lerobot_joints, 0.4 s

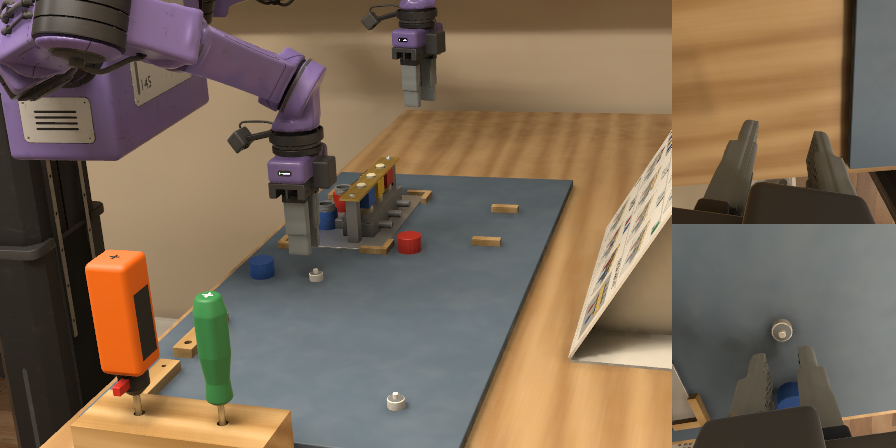R joints 117 48 51 128 -65 -77 98, 382 -167 66, 0 0 -100, -6 -100 0, 23. L joints 75 84 106 115 -54 -112 47, 429 384 128, 0 0 -100, -34 -94 1, 40. Torso joints 740. Base. Camera 807 -1419 558, -27 90 -34, 96 27 -7
{"right_j1.pos": 117.1, "right_j2.pos": 48.4, "right_j3.pos": 50.7, "right_j4.pos": 128.2, "right_j5.pos": -64.8, "right_j6.pos": -77.0, "right_j7.pos": 97.9, "right_grip.pos": 24, "left_j1.pos": 74.8, "left_j2.pos": 84.2, "left_j3.pos": 106.0, "left_j4.pos": 115.4, "left_j5.pos": -54.4, "left_j6.pos": -111.6, "left_j7.pos": 47.5, "left_grip.pos": 42, "t1.pos": 740.4, "forward.pos": 0.0, "left.pos": 0.0, "turn_left.pos": 0.0}

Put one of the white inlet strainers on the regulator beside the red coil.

{"right_j1.pos": 113.0, "right_j2.pos": 46.9, "right_j3.pos": 49.4, "right_j4.pos": 124.6, "right_j5.pos": -69.3, "right_j6.pos": -73.2, "right_j7.pos": 95.7, "right_grip.pos": 24, "left_j1.pos": 74.8, "left_j2.pos": 84.3, "left_j3.pos": 106.0, "left_j4.pos": 115.5, "left_j5.pos": -54.4, "left_j6.pos": -111.6, "left_j7.pos": 47.5, "left_grip.pos": 42, "t1.pos": 740.4, "forward.pos": -0.1, "left.pos": 0.1, "turn_left.pos": 0.0}
